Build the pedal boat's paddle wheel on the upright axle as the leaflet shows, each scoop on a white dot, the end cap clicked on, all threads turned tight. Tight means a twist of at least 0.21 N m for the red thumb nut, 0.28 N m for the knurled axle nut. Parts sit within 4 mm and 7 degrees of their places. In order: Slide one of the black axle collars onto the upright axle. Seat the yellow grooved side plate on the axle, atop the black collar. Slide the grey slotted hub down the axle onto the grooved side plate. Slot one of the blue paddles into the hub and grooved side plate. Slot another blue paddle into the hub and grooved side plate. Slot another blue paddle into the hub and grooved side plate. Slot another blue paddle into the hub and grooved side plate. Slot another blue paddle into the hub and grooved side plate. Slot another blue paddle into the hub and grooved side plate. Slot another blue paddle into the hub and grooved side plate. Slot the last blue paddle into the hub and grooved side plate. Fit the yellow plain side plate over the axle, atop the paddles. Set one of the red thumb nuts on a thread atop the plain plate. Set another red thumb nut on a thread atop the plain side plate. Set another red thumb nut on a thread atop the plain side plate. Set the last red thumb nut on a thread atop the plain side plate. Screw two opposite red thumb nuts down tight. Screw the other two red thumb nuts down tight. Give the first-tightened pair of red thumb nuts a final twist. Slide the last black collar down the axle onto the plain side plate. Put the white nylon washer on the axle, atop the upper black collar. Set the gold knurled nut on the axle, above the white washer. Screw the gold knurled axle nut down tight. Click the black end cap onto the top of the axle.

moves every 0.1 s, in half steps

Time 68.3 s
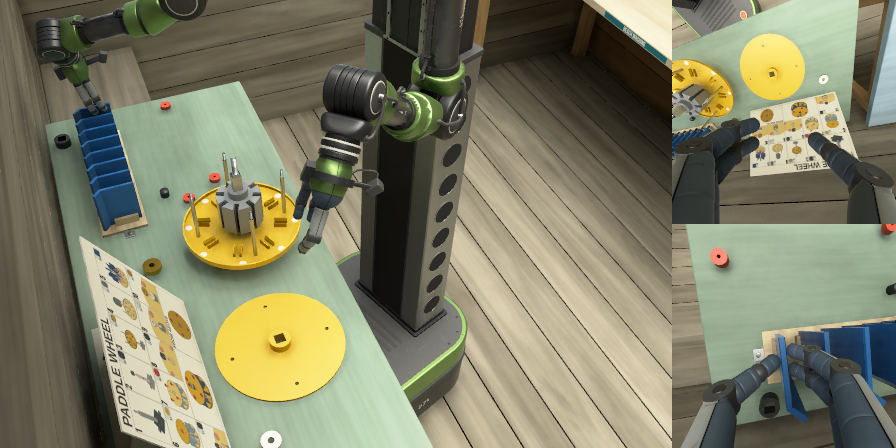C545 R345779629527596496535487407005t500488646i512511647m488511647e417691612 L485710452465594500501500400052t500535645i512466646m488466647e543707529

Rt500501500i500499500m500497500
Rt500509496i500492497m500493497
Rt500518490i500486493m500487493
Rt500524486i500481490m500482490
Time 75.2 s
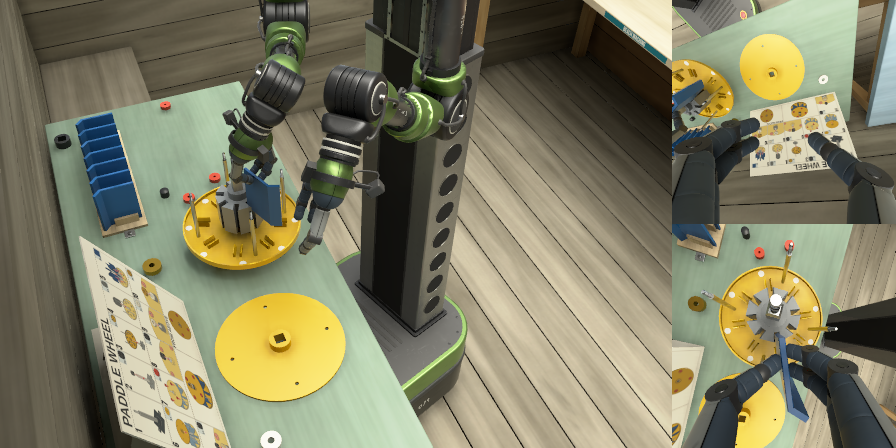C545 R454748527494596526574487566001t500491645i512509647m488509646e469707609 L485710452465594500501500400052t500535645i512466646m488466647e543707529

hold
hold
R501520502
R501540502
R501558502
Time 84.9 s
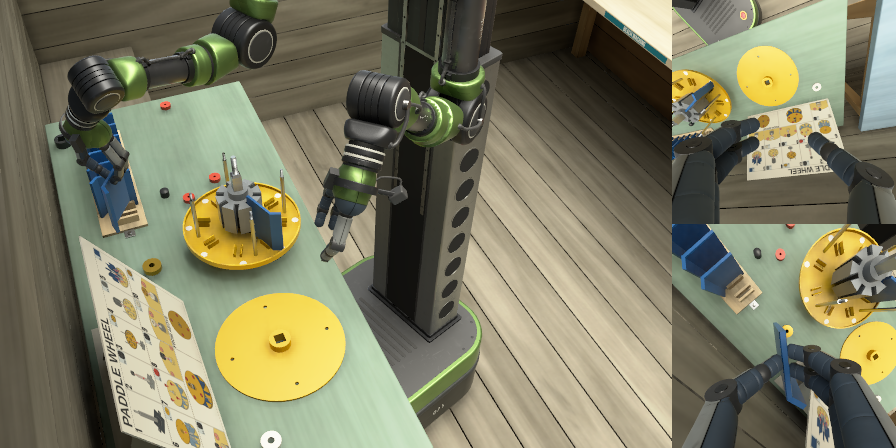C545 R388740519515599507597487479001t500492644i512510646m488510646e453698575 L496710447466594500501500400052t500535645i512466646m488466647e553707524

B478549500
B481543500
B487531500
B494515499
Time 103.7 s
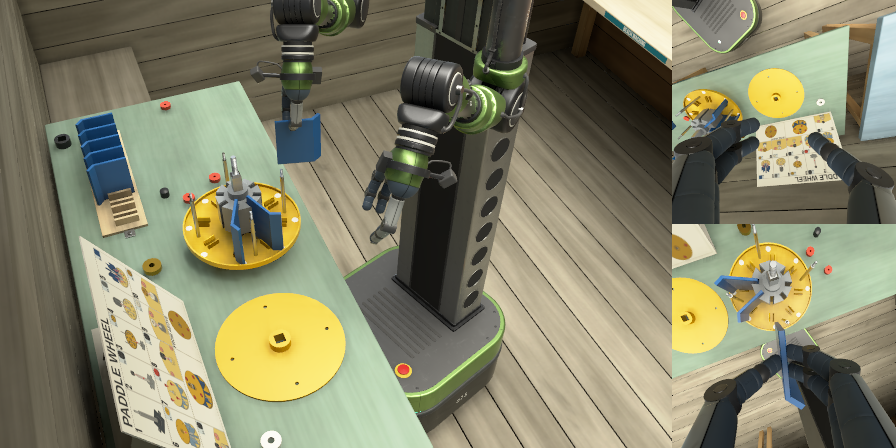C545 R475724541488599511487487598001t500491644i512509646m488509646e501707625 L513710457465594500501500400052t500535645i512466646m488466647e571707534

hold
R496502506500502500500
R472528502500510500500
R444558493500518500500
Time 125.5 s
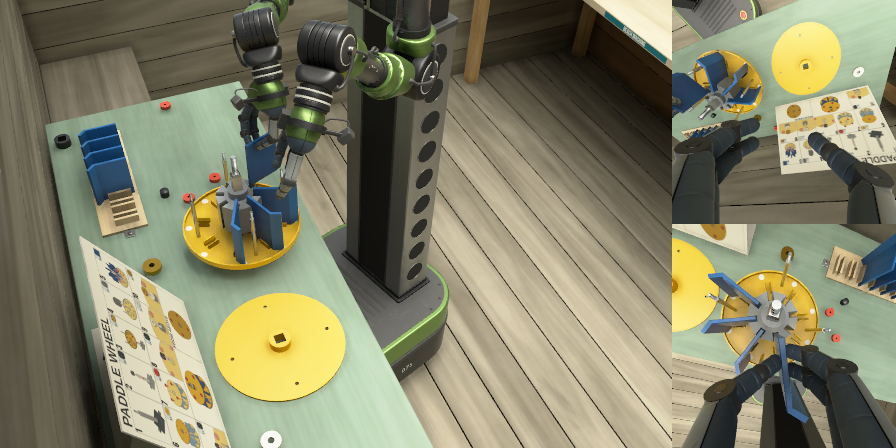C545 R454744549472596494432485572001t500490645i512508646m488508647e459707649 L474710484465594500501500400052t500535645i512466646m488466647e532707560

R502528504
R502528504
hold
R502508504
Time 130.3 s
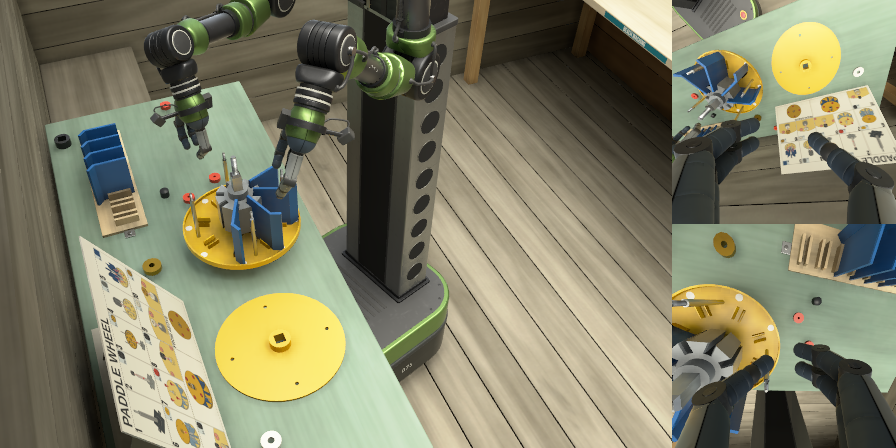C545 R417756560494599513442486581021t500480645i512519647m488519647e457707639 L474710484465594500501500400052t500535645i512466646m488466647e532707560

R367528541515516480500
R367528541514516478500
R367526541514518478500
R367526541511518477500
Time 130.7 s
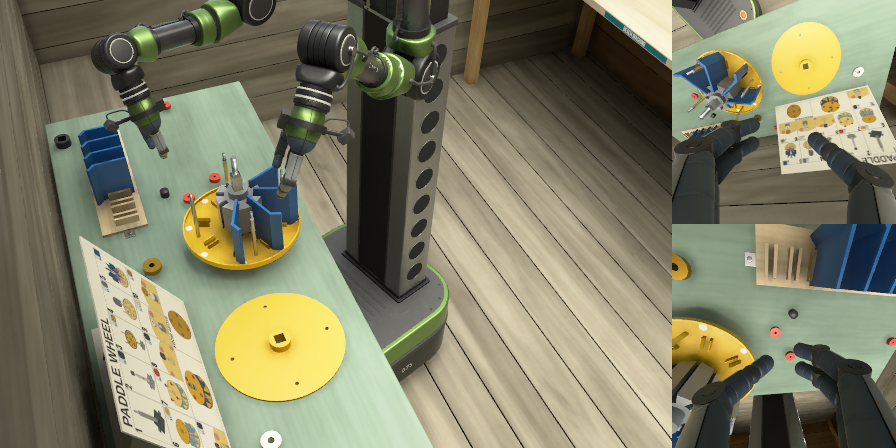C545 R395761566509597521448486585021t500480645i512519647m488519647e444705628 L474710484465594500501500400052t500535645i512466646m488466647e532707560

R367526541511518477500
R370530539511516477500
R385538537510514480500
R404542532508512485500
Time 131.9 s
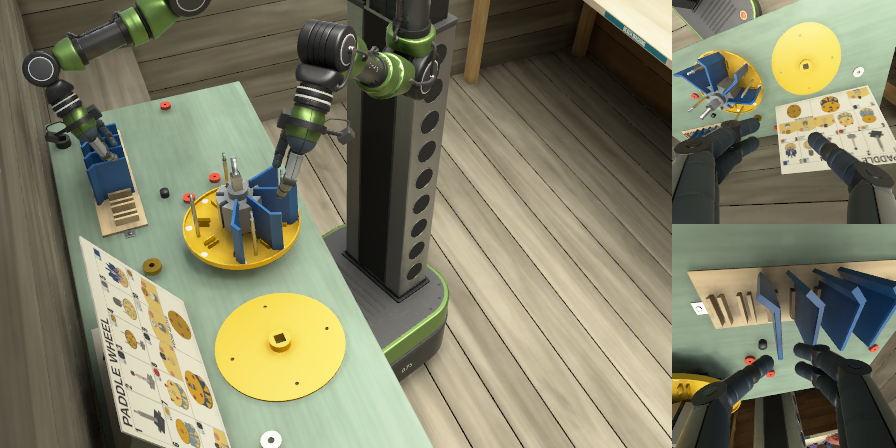C545 R366771575529592527458487590021t500480645i512519647m488519647e414692617 L474710484465594500501500400052t500535645i512466646m488466647e532707560

R501540497
R502542499i500499500m500499500
R503534501t500503499i500497499m500496499
R503522501498500501500t500502500i500498500m500498500
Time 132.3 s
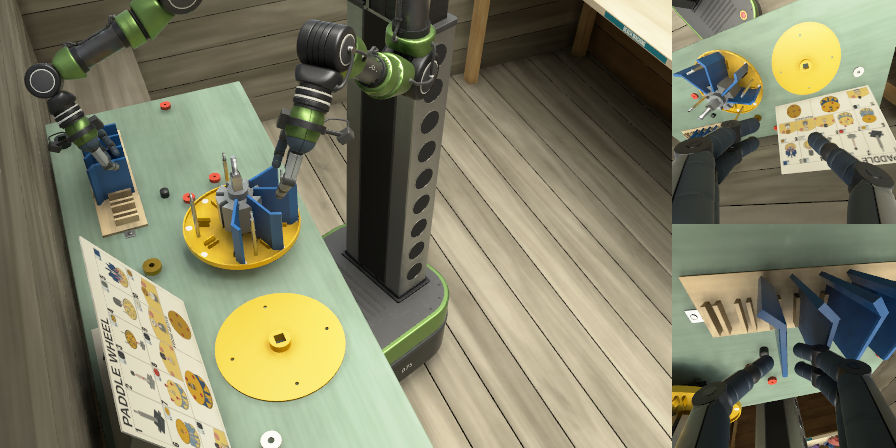C545 R366777574530592527458487590021t500480645i512518647m488518647e411689615 L474710484465594500501500400052t500535645i512466646m488466647e532707560

Rt500503499i500497499m500497499
R503504501t500500501i500500501m500501500
Ri500501500m500501500
Rt500502500i500496500m500496500
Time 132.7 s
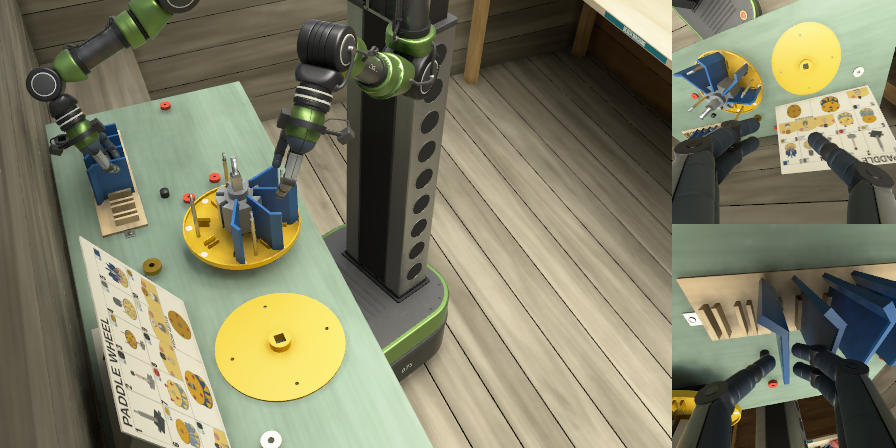C545 R366780574529592526458488590018t500482646i512517647m488517647e410689614 L474710484465594500501500400052t500535645i512466646m488466647e532707561

Rt500505500i500494500
Rt500505500m500495500
Rt500505500i500495500m500495500
Rt500505500i500494500m500495500
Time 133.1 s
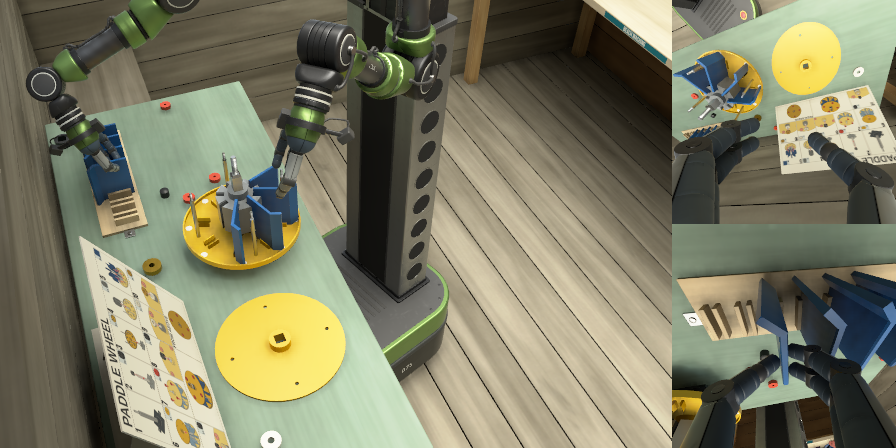C545 R366780574529592526458488590006t500488646i512511647m488511647e410689614 L474710484465594500501500400052t500535645i512466646m488466647e532707560

Rt500505500i500494500m500495500
Rt500501500i500499500m500499500
Rt500509496i500493496m500494497
Rt500517491i500486493m500487494
Rt500523487i500481490m500482491
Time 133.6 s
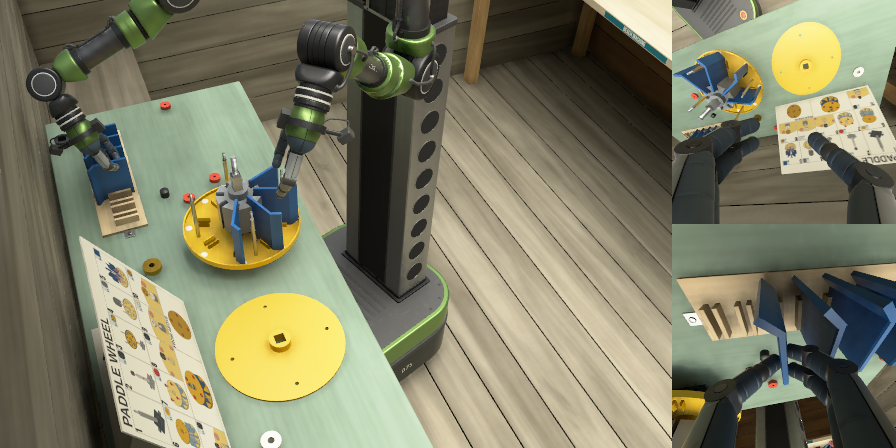C545 R366780574529592526458488590002t500490645i512509647m488509647e410689614 L474710484465594500501500400052t500535645i512466646m488466647e532707560

Ri500482491
hold
hold
R504474498495494509500
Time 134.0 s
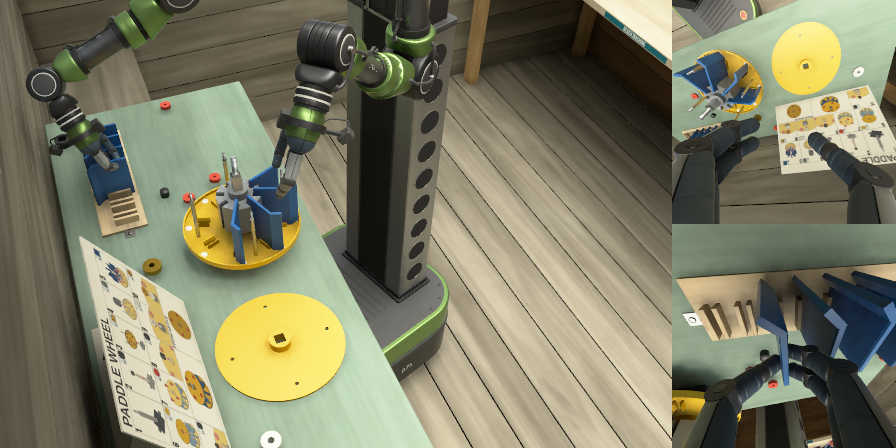C545 R366780574529592526458488590001t500491645i512509647m488509646e410689614 L474710484465594500501500400052t500535645i512466646m488466647e532707560

R507448497491488518500
R518434496486480531500
R532436498479468545500
R546444498475454556500
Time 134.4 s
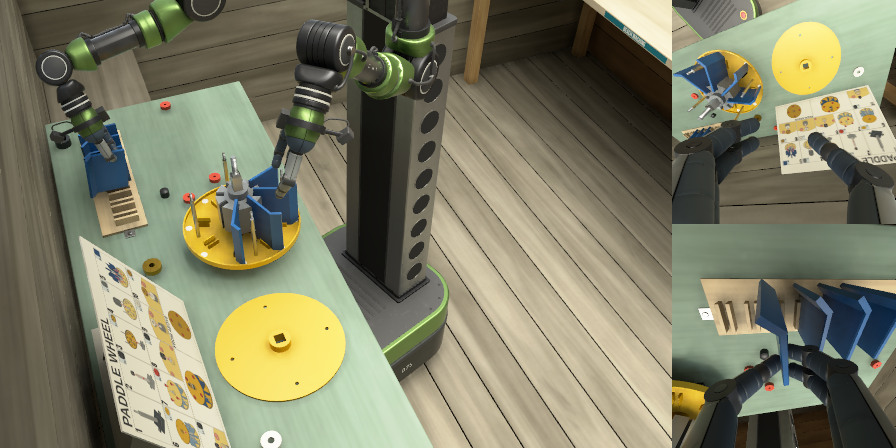C545 R367771573513597521452487587001t500491645i512509647m488509646e424698621 L474710484465594500501500400052t500535645i512466646m488466647e532707561

R558446497475438565500
R565444494479426567500
R571442491483416568500
R572442488489408565500
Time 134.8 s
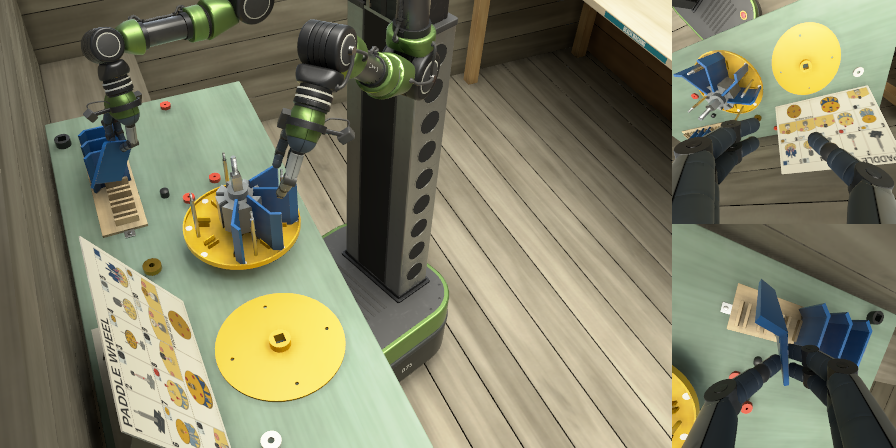C545 R376763572471596505428475565001t500491645i512509647m488509646e448706634 L474710484465594500501500400052t500535645i512466646m488466647e532707560

R572444488493404561500
R572446488497402559500
R575450489502402556500
R575452489505400553500
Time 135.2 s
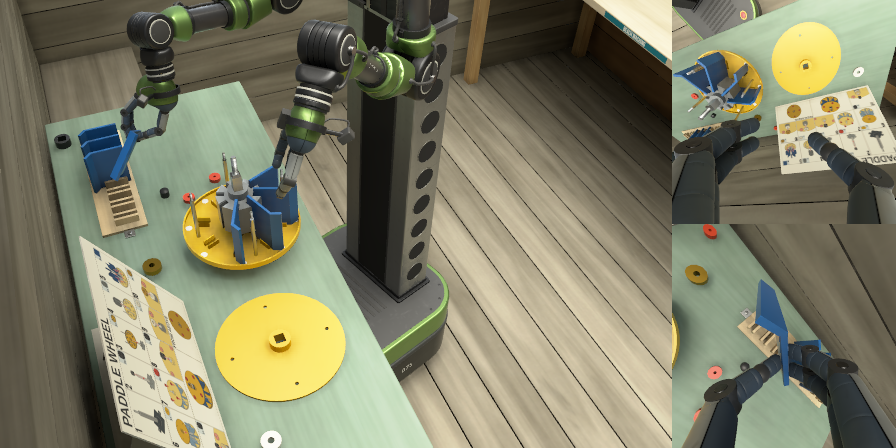C545 R387753569445580478417449522001t500491645i512509647m488509646e464707647 L474710484465594500501500400052t500535645i512466646m488466647e532707560

R576456488509400551500
R575458489510398550500
R574462487514398549500
R574466487518398547500
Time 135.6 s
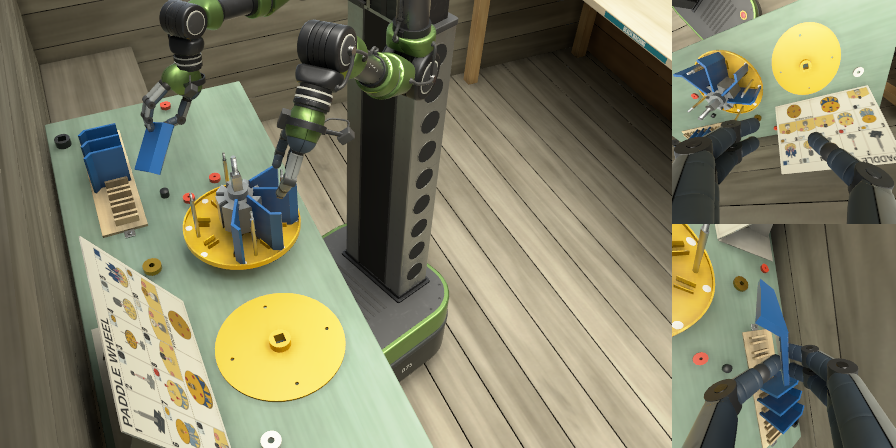C545 R399746566445566448437427474001t500491645i512509647m488509646e472705658 L474710484465594500501500400052t500535645i512466646m488466647e532707560

R574470487519398546500
R573472486521398545500
R572476484524398546500
R571480482524398546500
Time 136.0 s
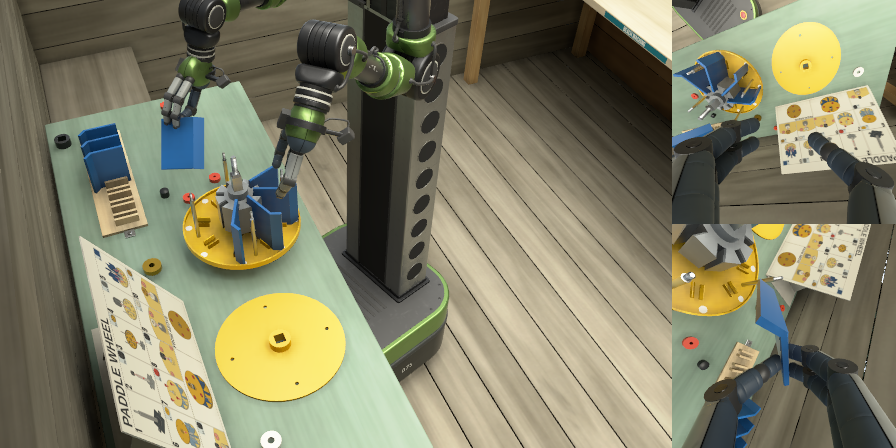C545 R412741563465561429484421441001t500491645i512509647m488509646e474703665 L474710484465594500501500400052t500535645i512466646m488466647e532707560

R569484483526400545500
R567486482528400545500
R565490483530400545500
R564492481530400545500
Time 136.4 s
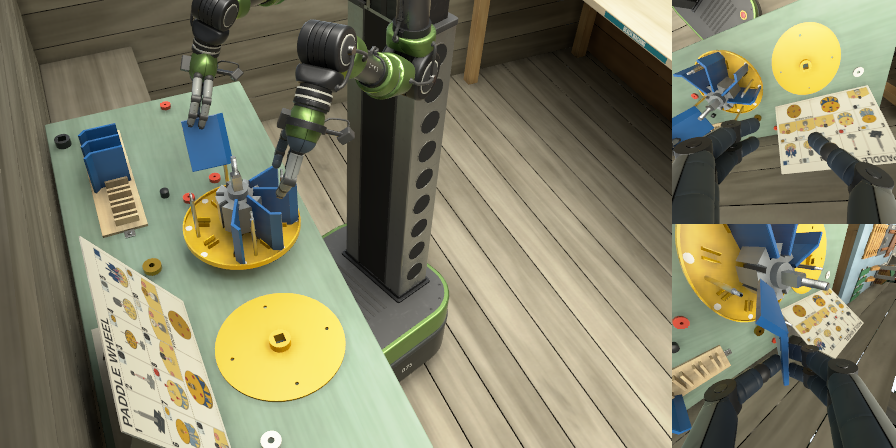C545 R423739560491567426541435436001t500491645i512509647m488509646e471703668 L474710484465594500501500400052t500535645i512466646m488466647e532707560

R564496481532400545500t500520489i500481490m500482491
R563498479533402546500
R564500481533402546500
R564502481533404546500
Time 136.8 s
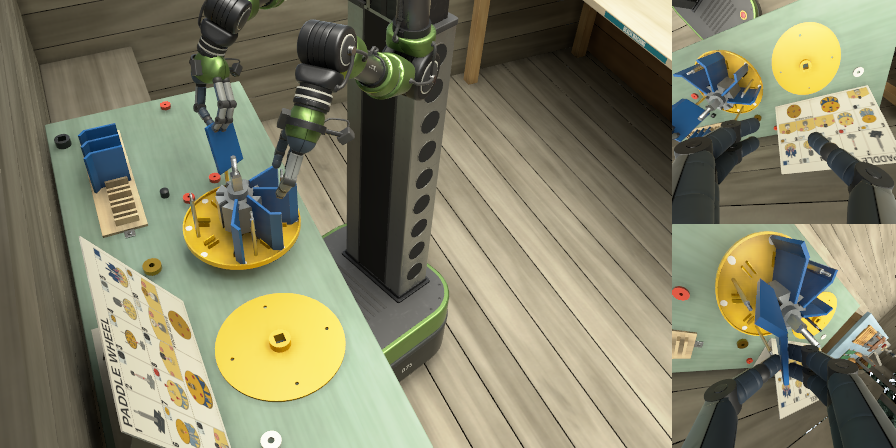C545 R433739557509578438580458458001t500491645i512508646m488509646e465704665 L474710484465594500501500400052t500535645i512466646m488466647e532707560

R558508482531414543500
R549518486529426537500
R533516491519450526500
hold
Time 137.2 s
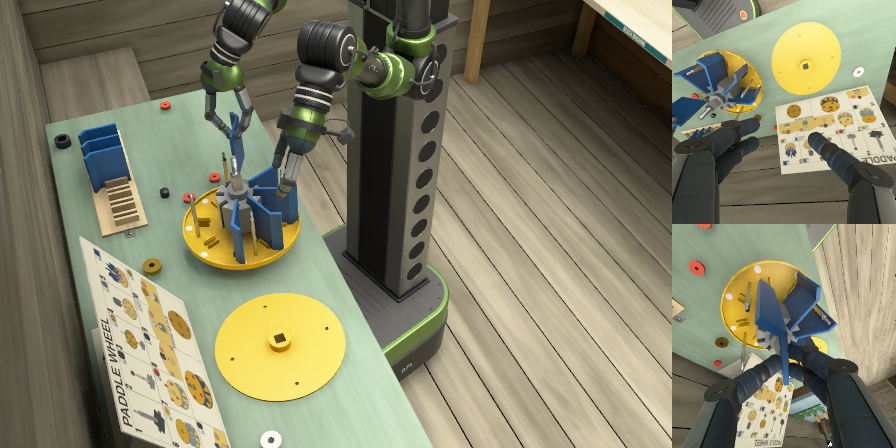C545 R443742555513591461599486500001t500491645i512508646m488509646e461706661 L474710484465594500501500400052t500535645i512466646m488466647e532707560

R507502501
hold
hold
R501498502500500500500
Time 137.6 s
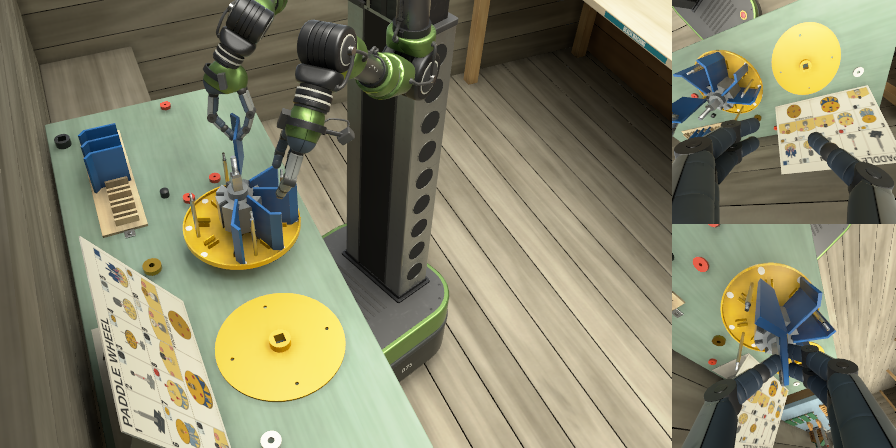C545 R443742555513592463599488504001t500491645i512508646m488509646e461706660 L474710484465594500501500400052t500535645i512466646m488466647e532707560

hold
hold
R501504502
R501508502502500499500
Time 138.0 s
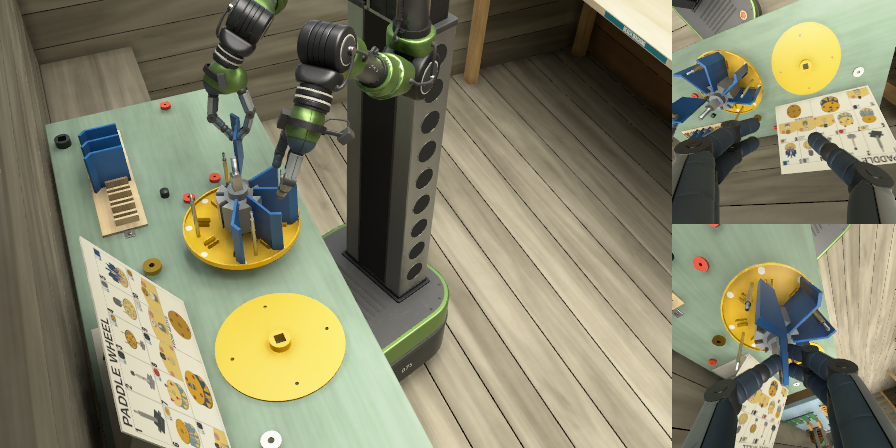C545 R443742554513592463599488504001t500491645i512508646m488509646e461706660 L474710484465594500501500400052t500535645i512466646m488466647e532707560

R501512502
R501510502
hold
hold
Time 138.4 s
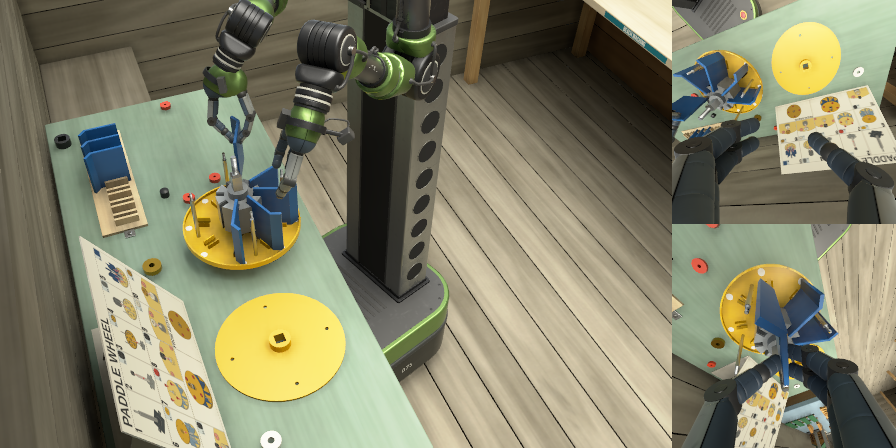C545 R443744554513592463599487504001t500491645i512508646m488509646e461706660 L474710484465594500501500400052t500535645i512466646m488466647e532707560

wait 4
R502500504
hold
hold
hold
R501504502
R501510502
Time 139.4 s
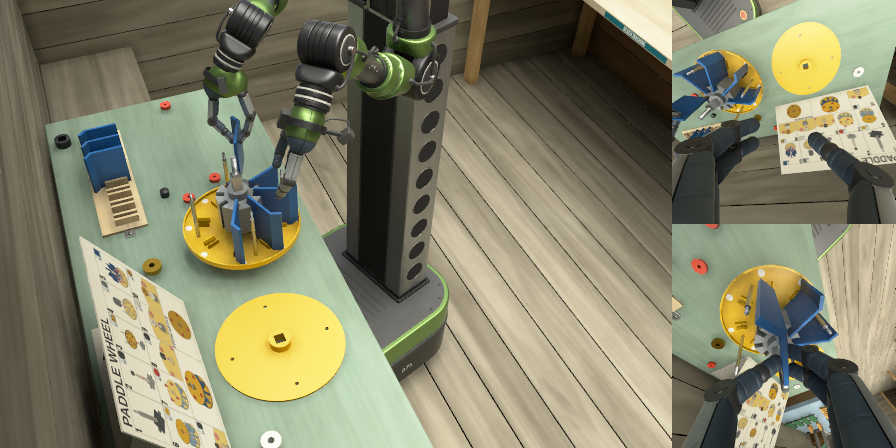C545 R443744555513592463599487504001t500491645i512508646m488509646e461706660 L474710484465594500501500400052t500535645i512466646m488466647e532707560

R501522502
R501530502
R501524502
R501514502
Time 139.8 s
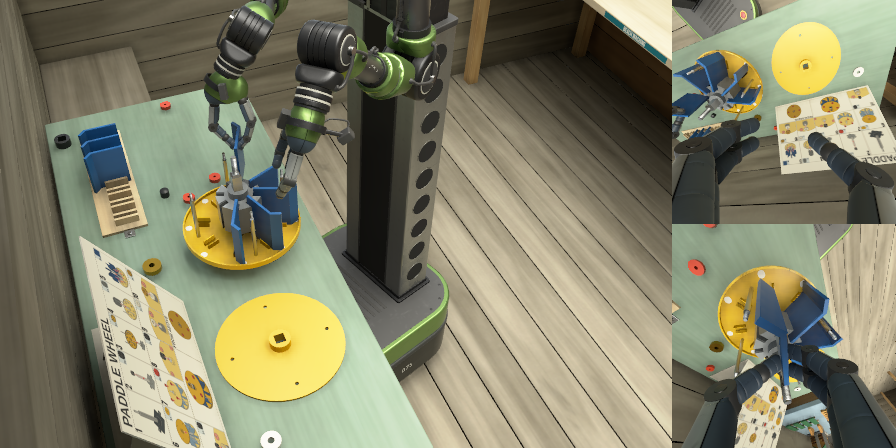C545 R443749555513592464599487504001t500491645i512508646m488509646e461706661 L474710484465594500501500400052t500535645i512466646m488466647e532707560

hold
hold
hold
R501520502
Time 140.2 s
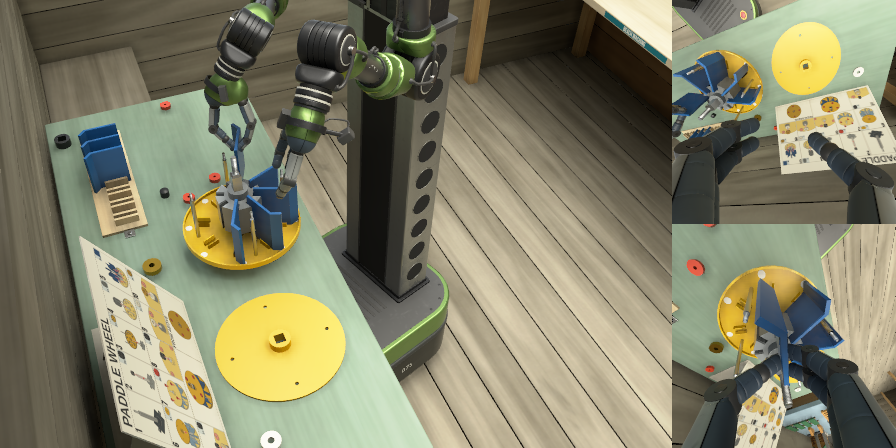C545 R443749554513592463599487504001t500491645i512508646m488509646e461706661 L474710484465594500501500400052t500535645i512466646m488466647e532707560

R501540502
R502558504
R502562504
R502564504
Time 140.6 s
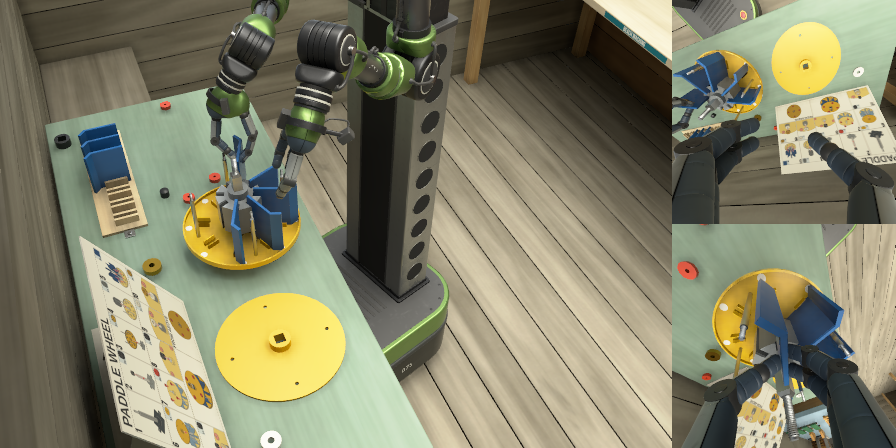C545 R443757555513592464599487504001t500491645i512508646m488509646e461705662 L474710484465594500501500400052t500535645i512466646m488466647e532707560

R501560502
R500550500
R501536497
R502526499
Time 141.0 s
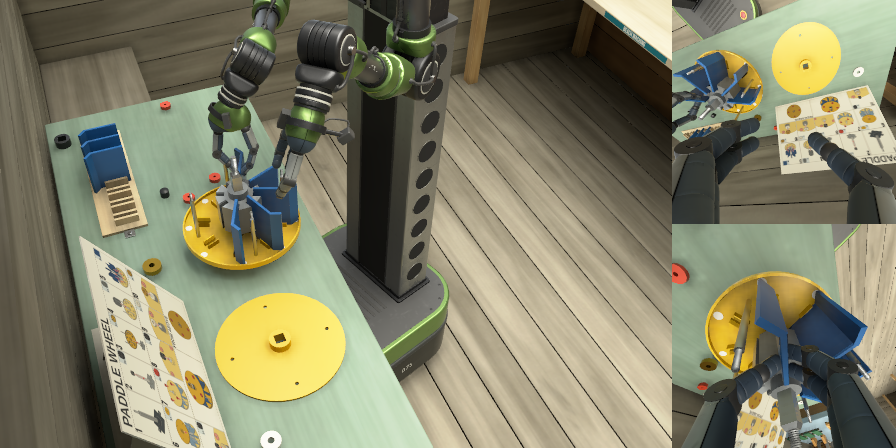C545 R443767554513592464599487504001t500491645i512508646m488509646e461706661 L474710484465594500501500400052t500535645i512466646m488466647e532707560

R502518499
hold
R501504502
hold
hold
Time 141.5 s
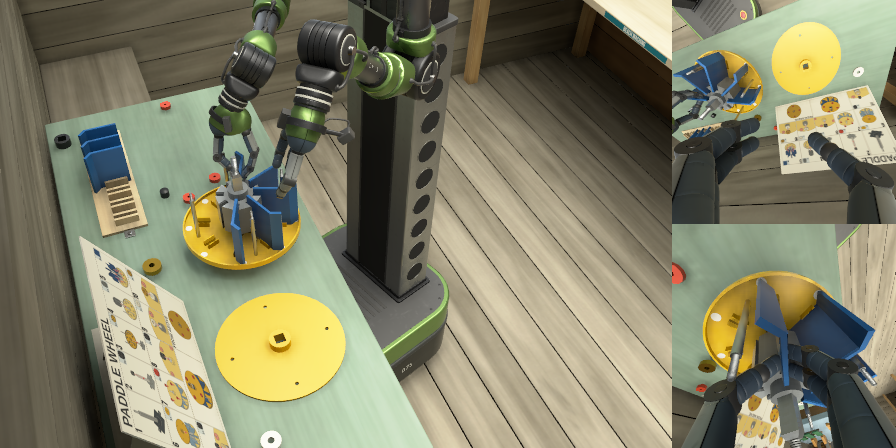C545 R443768554513592463599487504001t500490645i512509646m488509646e461706661 L474710484465594500501500400052t500535645i512466646m488466647e532707560

Rt500510496i500490496m500490496
R501500502t500500501i500499500m500499500
Rt500499500i500501500m500501500
R501498502t500498500i500503500m500503500
Rt500497499i500504499m500504499
Rt500494500i500507500m500506500
Rt500494500i500506500
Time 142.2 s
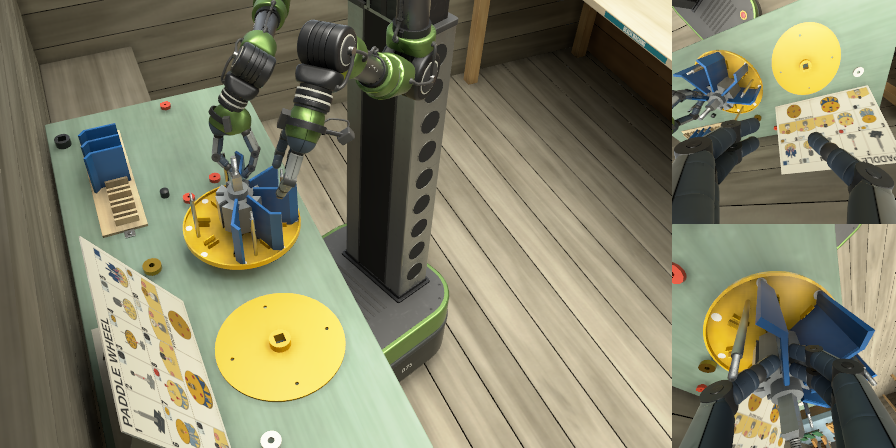C545 R443768554513592463599487504010t500486645i512513646m488513646e461706661 L474710484465594500501500400052t500535645i512466646m488466647e532707560

hold
Rm500502500
hold
R501478502500502500500t500498500i500502500m500503500
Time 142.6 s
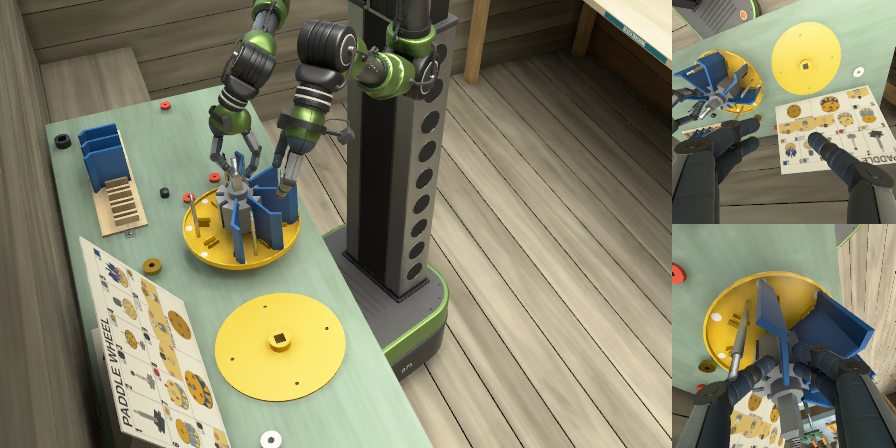C545 R443768554513592463599487504018t500482645i512517647m488517646e461706661 L474710484465594500501500400052t500535645i512466646m488466647e532707560

R499438503499504498500m500502500
R488418508494520492500
R472426515488544479500
R456454525480568467500
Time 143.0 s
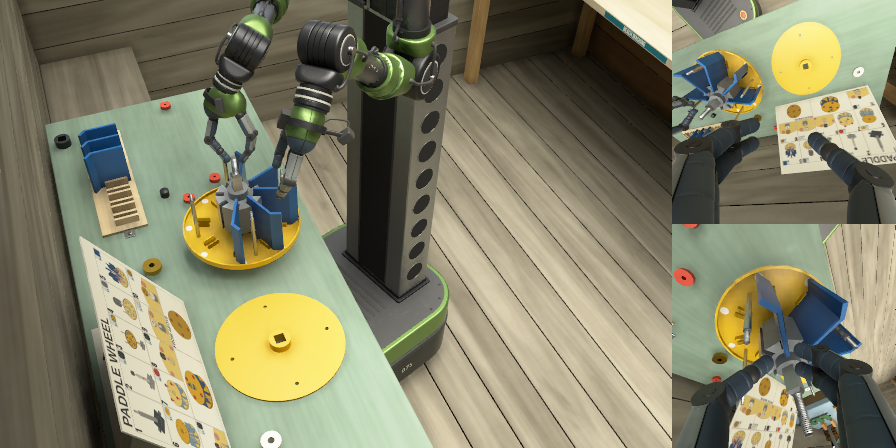C545 R441758555513590460598483495022t500480645i512519647m488519647e462705662 L474710484465594500501500400052t500535645i512466646m488466647e532707560

R446482530474586459500
R439500531473596457500
R437508530473600457500
R437510530474602459500
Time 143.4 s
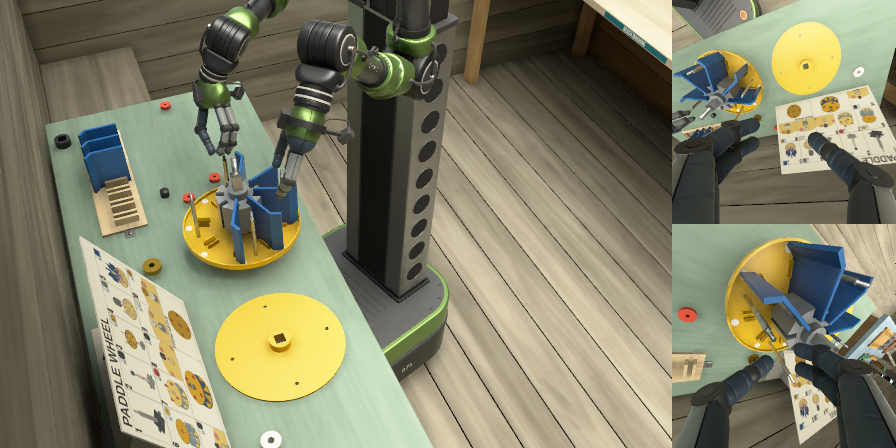C545 R430756559506579439572454448022t500480645i512519647m488519647e467704666 L474710484465594500501500400052t500535645i512466646m488466647e532707560

R435512531475602461500
R435510531475604461500
R433512531476604463500
R433512531478604462500
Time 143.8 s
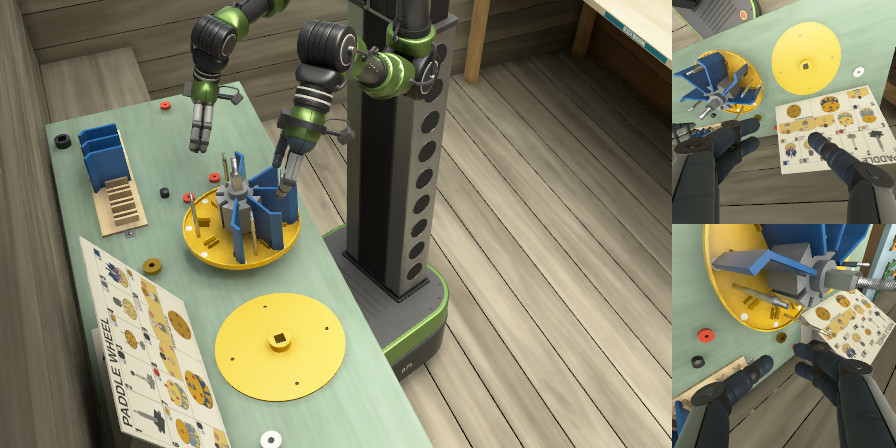C545 R418758564484570431521434428022t500480645i512519647m488519647e471704666 L474710484465594500501500400052t500535645i512466646m488466647e532707560

R433512531479604464500
R432510530479606464500
R430510531481606465500
R430510531483606464500
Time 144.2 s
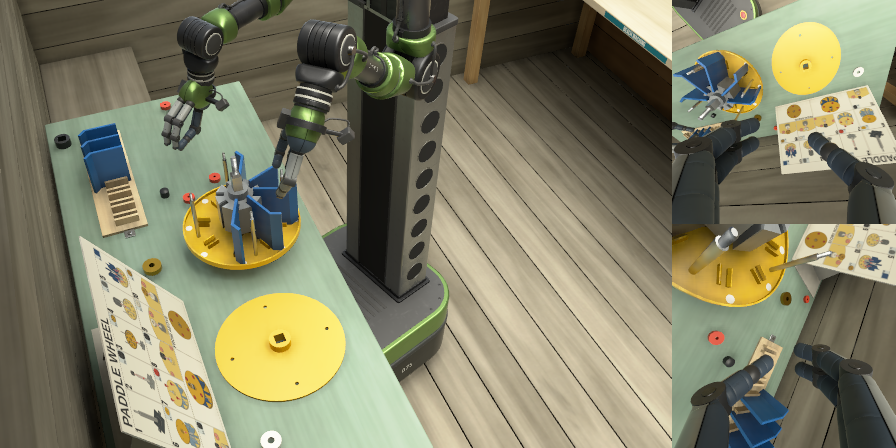C545 R406760569458569441464427441022t500480645i512519647m488519647e473704663 L474710484465594500501500400052t500535645i512466646m488466647e532707560

R428510530483606464500
R427510528485606463500
R427510528487606462500
R427510528488606461500
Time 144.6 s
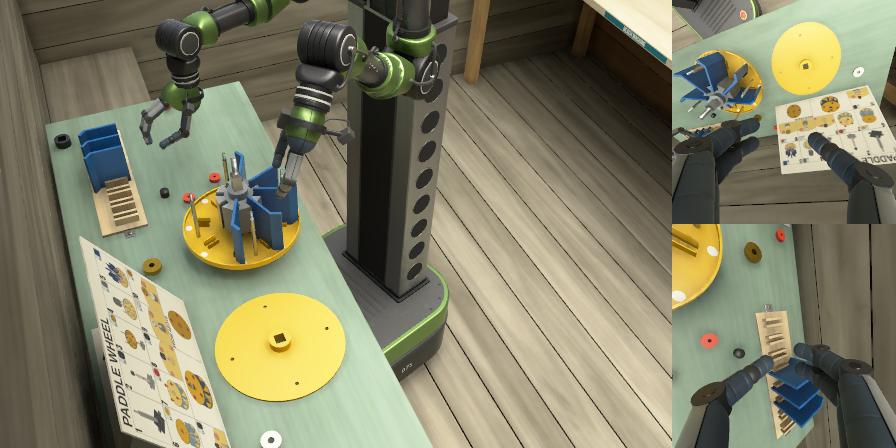C545 R394762574445575465425436482022t500480645i512519647m488519647e470706655 L474710484465594500501500400052t500535645i512466646m488466647e532707560

R425510529489606459500
R424508527491606458500
R424508527495604456500
R424508527498602453500
